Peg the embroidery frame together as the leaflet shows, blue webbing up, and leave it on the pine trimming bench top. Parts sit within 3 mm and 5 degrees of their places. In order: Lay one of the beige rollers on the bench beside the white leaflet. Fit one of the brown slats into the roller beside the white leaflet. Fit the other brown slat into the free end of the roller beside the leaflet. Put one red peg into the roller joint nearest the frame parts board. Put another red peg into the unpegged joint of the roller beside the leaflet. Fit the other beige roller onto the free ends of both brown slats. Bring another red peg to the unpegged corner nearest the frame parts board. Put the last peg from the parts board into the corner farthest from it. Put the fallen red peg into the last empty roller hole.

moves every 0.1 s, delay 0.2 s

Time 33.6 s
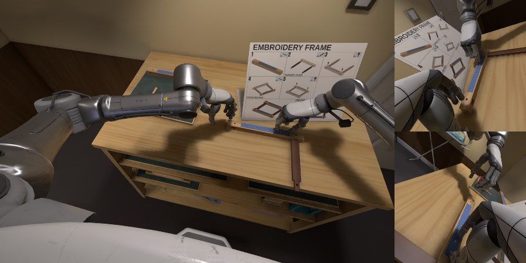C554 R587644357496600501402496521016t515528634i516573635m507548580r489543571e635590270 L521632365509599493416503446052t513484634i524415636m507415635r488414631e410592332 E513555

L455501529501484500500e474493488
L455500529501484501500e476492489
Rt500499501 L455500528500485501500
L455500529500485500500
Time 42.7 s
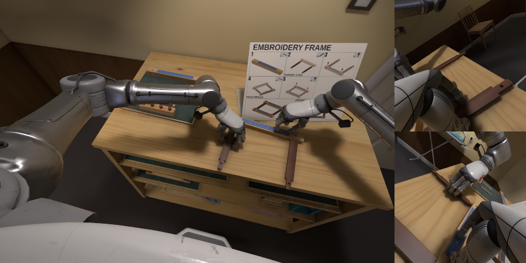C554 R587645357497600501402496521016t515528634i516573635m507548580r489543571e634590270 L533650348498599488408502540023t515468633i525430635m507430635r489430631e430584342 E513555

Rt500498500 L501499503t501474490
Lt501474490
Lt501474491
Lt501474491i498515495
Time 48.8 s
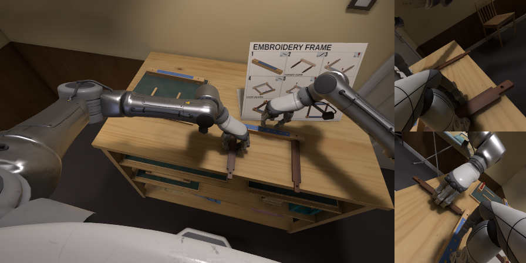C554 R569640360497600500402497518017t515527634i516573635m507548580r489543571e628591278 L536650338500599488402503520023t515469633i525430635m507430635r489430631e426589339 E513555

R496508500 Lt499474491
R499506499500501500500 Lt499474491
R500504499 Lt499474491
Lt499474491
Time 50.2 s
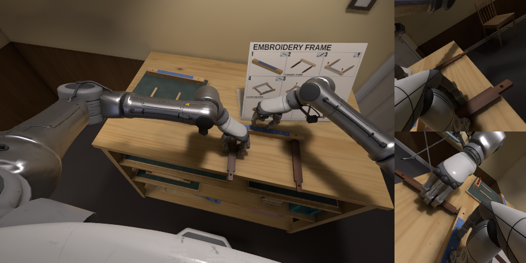C554 R566645362497600501403497523016t515529634i516573635m507548580r489543571e626594278 L535650337500599488402503522023t515469633i524430635m507430635r489430631e425588339 E513555

Rt500497501 L499499502t499474491
L500499502t499474491
L500499502t499474490
L500499502t499474490
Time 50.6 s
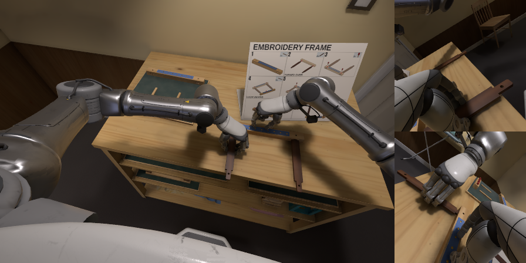C554 R566645362497600501403497523016t515528634i516573635m507548580r489543571e626594278 L534650338500599488403503524023t515469633i524430635m507430635r489430631e425587340 E513555

Lt499474491
Rt500497501 Lt498474491
Lt498474491
Lt498474491
L500500500t498474491
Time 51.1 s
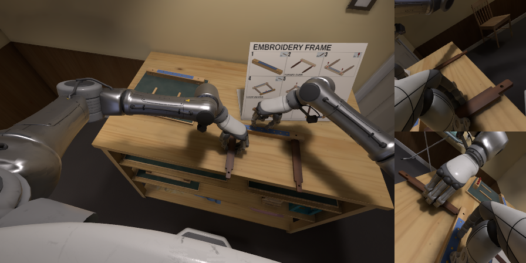C554 R566645362497600501403497523017t515528634i516573635m507548580r489543571e626594278 L535650339500599488403503524023t515469633i524430635m507430635r489430631e426587340 E513555

L500500501t498474491
L500499502t498474490e502496503
L500499503t498474490
Rt500498501 Lt498474491
L500499501t498474491
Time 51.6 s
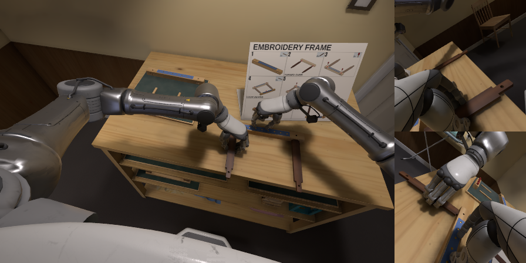C554 R566644362497600501403497523017t515527634i516573635m507548580r489543571e627594278 L535650340500599488403503524023t515469633i524430635m507430635r489430631e426586341 E513555

Lt498474491
R500503498 Lt498474491
Lt498474491
Lt498474491
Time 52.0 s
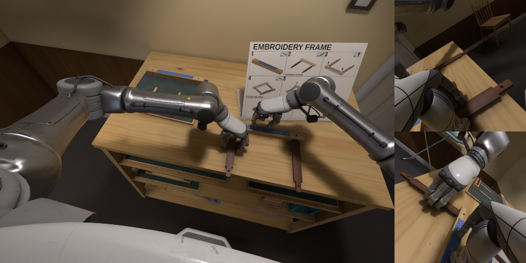C554 R565644362497600501403497523017t515528635i516573635m507548580r489543571e627594278 L535650341500599488403503524023t515469633i524430635m507430635r489430631e426586341 E513555

L500499500t498474491
Lt498474490
L500500500t498474490
L500500500t498474491
Lt498474491
Lt498477492i499513496m500505498
Lt499489497i499506498m500502499r500502499
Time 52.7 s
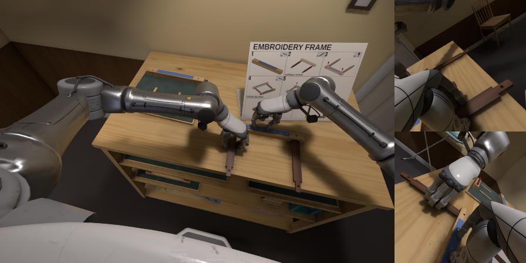C554 R565644362497600501403497523017t515528635i516573635m507548580r489543571e627594278 L535650341500599488403503524023t515469633i525430635m507430635r489430631e426586341 E513555

L500498499t500500499i499500500m500499500r500499500
Lt500501500i500499500
Rt500498500 Lm500499500r500499500
L499499500t500500501i500499500m500499500r500499500
L499498500t500501500i500498500m500498500r500498500
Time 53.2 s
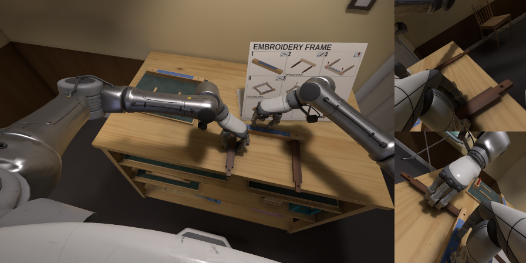C554 R565644362497600501403497523017t515528635i516573635m507548580r489543571e627594278 L535650341500599488403503524026t515471633i524428635m507428635r489429631e427586341 E513555

L500492499t499505500i500494500m500495500r500494500
L500485499t499509500i500491500m500491500r500490500
L498475502500499500500
L495465507500497500500m499495500r500495500
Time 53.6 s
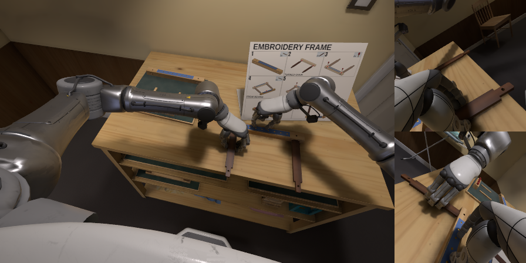C554 R565644362497600501403497523017t515527634i516573635m507548580r489543571e627594278 L535648341500599488403503524030t515472634i524426635m507426635r489426631e426585341 E513555

R500498498 L488467519500492500500r500498500
R500492498 L480477532500486500500t500501500
R496480500501501500500t500499500 L475488540500482500500
R489469502501503500500t500501500 L473494543500481500500
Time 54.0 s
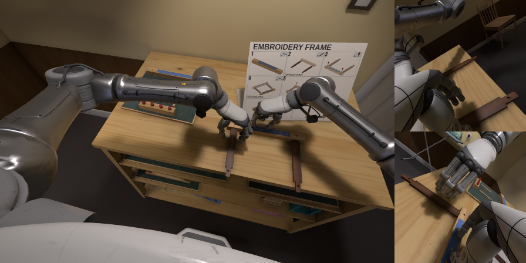C554 R565644361497600501403497523018t515526634i516573635m507548580r489543571e627593278 L531635347501599488401503515046t514480634i524418635m506418635r489418631e419577343 E513555

R475473505500507500500 L472498543500481500500
R459486508499512500500 L473498543501481500500
R450495511500514500500t500501500 L473499544501481500500
R448498512501515500500 L473499544501481500500
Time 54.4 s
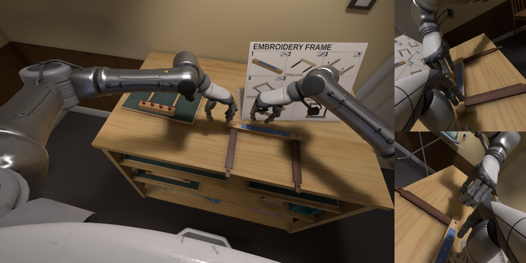C554 R560634363497600502404497529018t515527634i516573635m507548580r489543571e627591280 L522632364504599488401503490046t514480634i524418635m506418635r489418631e412575341 E513555

R448499512501516501500 L474499543501481501500
R448500511501516501500 L474498543501481501500e495496499
R448500511501516500500 L474498543501481500500
R448499511501516500500 L474498543501481500500
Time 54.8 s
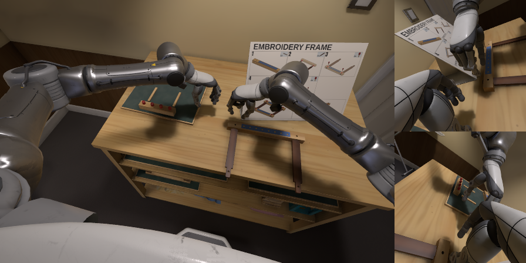C554 R538633368497600502413497550017t515527634i516573635m507548580r489543571e615597288 L510632384507599490408502462046t514480634i524418635m506418635r489418631e406574338 E513555

R448500511501516500500 L474498543501481501500
R449500512501516500500 L475498543501481501500
R449500511501516499500 L475498543501481500500
R449500511501516499500 L475498542501482500500
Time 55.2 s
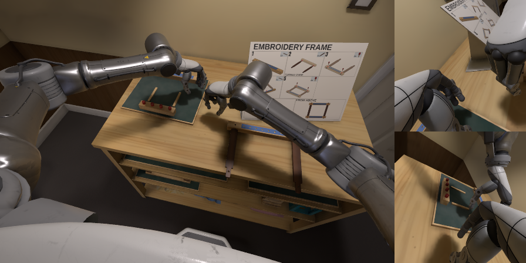C554 R513633375497600502430497571017t515528634i516573635m507548580r489543571e591604297 L498631406509599493425502434046t514480634i524418635m506418635r489418631e406573338 E513555

R449500511501516500500 L475498542502481501500
R449500511501516500500 L476498543502481501500
R452500510501515500500 L478497541501482501500
R457502509501513500500e457484512 L480497537501483501500
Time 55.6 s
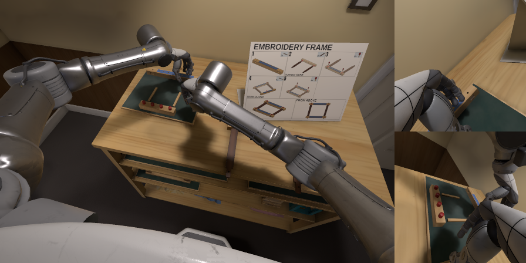C554 R491633380498600502449497586017t515528634i516573635m507548580r489543571e567605302 L486631426511599496447502415046t514480634i524418635m506418635r489418631e410574340 E513555

R471505506501509500500e475482512 L484498528501487501500
R488509502e490490506 L491498518501492501500
R498508500501501500500e498497502 L497499508501496501500
Re499499501 L501498501
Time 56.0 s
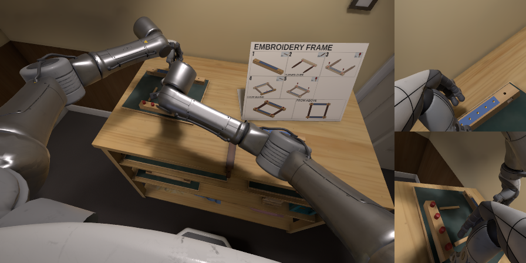C554 R475635384499600503464497593017t515528634i516573635m507548580r489543571e555600306 L478631441511599498467502406046t514480634i524418635m506418635r489418631e418573342 E513555

hold
L500498498501500500500
hold
hold
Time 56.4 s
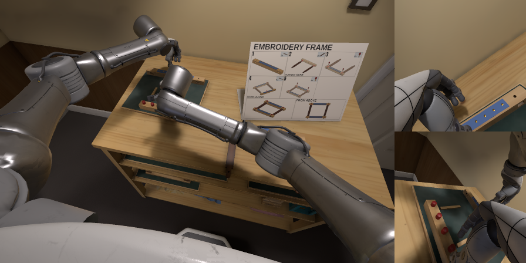C554 R474637385499600504464496593017t515528634i516573635m507548580r489543571e555600306 L477631443511599499469502405046t514480634i524418635m506418635r489418631e417573343 E513555

hold
L502499498
R502499498 L503498497
hold
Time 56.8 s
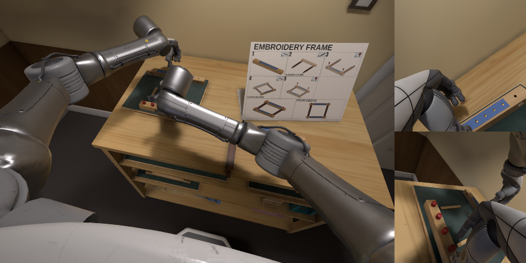C554 R474637385499600503464496593017t515528634i516573635m507548580r489543571e555600306 L477631443511599499469503405046t514480634i524418635m506418635r489418631e418573343 E513555

R502499499
hold
L501499499
R500500499t501502500i500499500
R500503498t501506500i500496500e499497502
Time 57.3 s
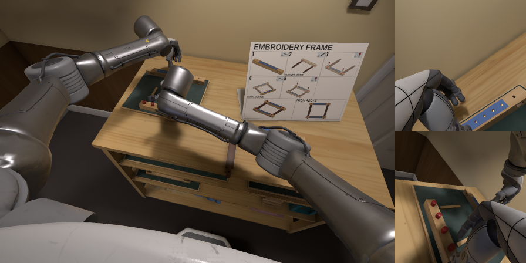C554 R475637384499600503464496593017t515528634i516573635m507548580r489543571e555600306 L477631442511599499469503405046t514480634i524418635m506418635r489418631e418573343 E513555

R499506497e501496502
R500507498t501505500i500496500e502496503
R501507499t501505500i500496500e502496503
Rt501504500i500496500e501497502
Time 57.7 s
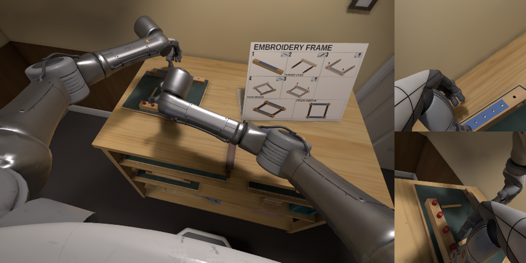C554 R474639384499600503464496593011t515532634i517571635m507547580r489543571e556599306 L478631443511599499469503405046t514480634i524418635m506418635r489418631e418574343 E513555

Rt501504500i500495500
Rt501504500i501495500
Rt501504500i501495500
Rt500503499i500497499
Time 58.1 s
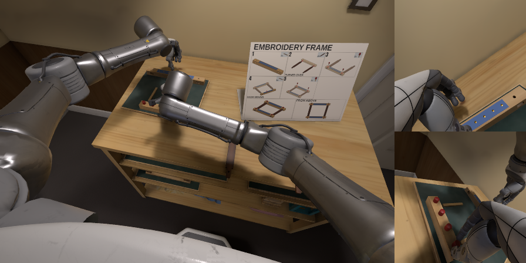C554 R474641384499600504464496593003t516537635i517566636m507547580r489543571e557599307 L478631443511599499469503405046t514480634i524418635m506418635r489418631e418573343 E513555

Rt501508497i501492497m500500498r500500498
Rt501514495i502487495m500500496r500500497
Rt501514495i502487495r500500497
R501495499t501514495i502487495m500500497r500500497e500495504
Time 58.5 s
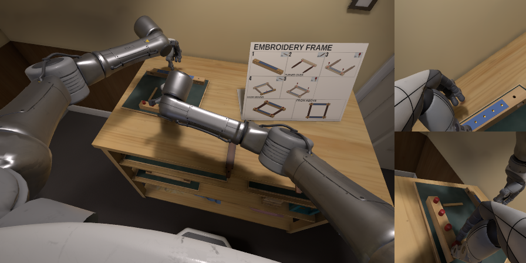C554 R474641384499600504464496593001t517538634i517564635m507548579r489543570e557599307 L478631443511599499469503405046t514480634i524418635m506418635r489418631e418573343 E513555

R501489499t501514495m500500497r500500497e503489507
R501483498t501514496m500500497r500500497e505484510
R502479498t501514496m500500497r500500497e506485510
R510479496t501514496m500500497r500501497e512491506
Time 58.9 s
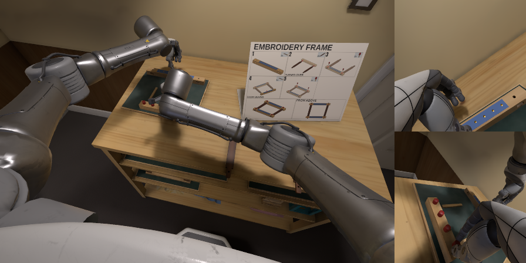C554 R474638384499600504464496593000t517539634i517564635m507548575r489543566e558595309 L478631443511599499469503405046t514480634i524418635m506418635r489418631e418573343 E513555

R521481493t501514495m500500497r500501497e521497502
R536489490t501514495m500500497r500501497e534503496
R547496487t501514495m500500497r500501498e543508491
R552499485500500500500t501514495m500500497e545511486
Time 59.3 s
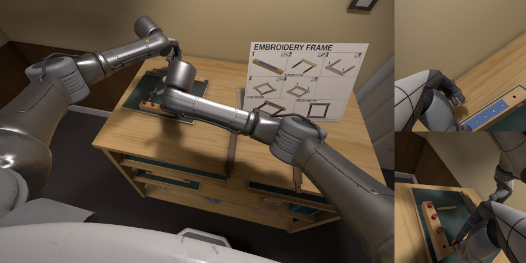C554 R481630382499600504464496593000t517539634i517564635m507548571r489544563e569594310 L478631443511599499469503405046t514480634i524418635m506418635r489418631e418573343 E513555

R552500485t501514496m500501498r500502499e543513482
R551500485t501513496
R552500485t501513496
R552500485t501514495
